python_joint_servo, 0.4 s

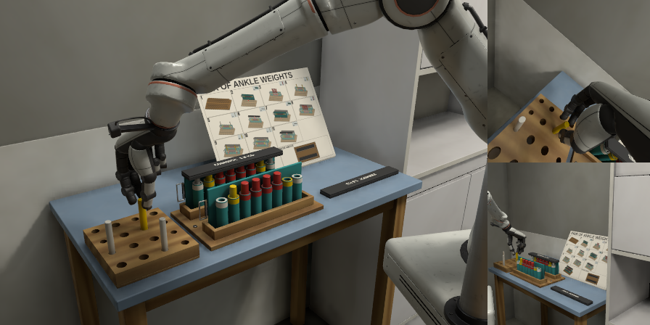R joints -70 33 85 -50 46 54, 375 653 911, 0 -1 -100, 87 48 0, 19, tips 22 46 176, 34 87 178, 9 86 177, -14 57 94, -30 55 85. Torso joints 463. Base. Camera -548 593 1357, 91 -16 -38, -18 -98 -1
arm.servo_j([-1.220, 0.571, 1.483, -0.881, 0.801, 0.946])
arm.gripper.move(0.019)
arm.move_thumb(0.022, 0.046, 0.176)
arm.move_index(0.034, 0.087, 0.178)
arm.move_middle(0.009, 0.086, 0.177)
arm.move_ring(-0.014, 0.057, 0.094)
arm.move_little(-0.030, 0.055, 0.085)
torso.move(0.463)
base.move(0.000, 0.000, 0.000)

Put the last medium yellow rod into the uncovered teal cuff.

arm.servo_j([-1.218, 0.570, 1.495, -0.884, 0.778, 0.960])
arm.gripper.move(0.008)
arm.move_thumb(0.022, 0.051, 0.176)
arm.move_index(0.033, 0.078, 0.178)
arm.move_middle(0.009, 0.079, 0.177)
arm.move_ring(-0.014, 0.057, 0.093)
arm.move_little(-0.030, 0.056, 0.084)
